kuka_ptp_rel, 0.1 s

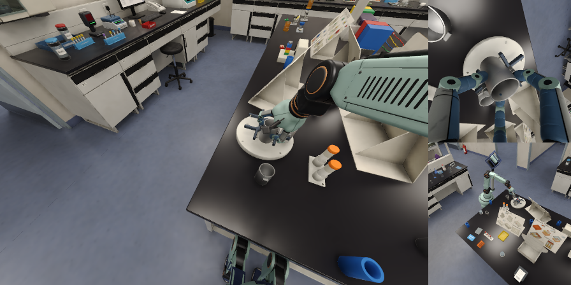R joints -20 -2 106 4 41 -11, 459 184 170, 34 23 -91, 82 40 41, 50, tips 0 -31 145, 30 19 146, -27 17 146. Torso joints 128. Base. Head 23 53. Camera 56 239 549, 55 23 -80, 39 -92 0

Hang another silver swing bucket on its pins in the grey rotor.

GRIP(35.4)
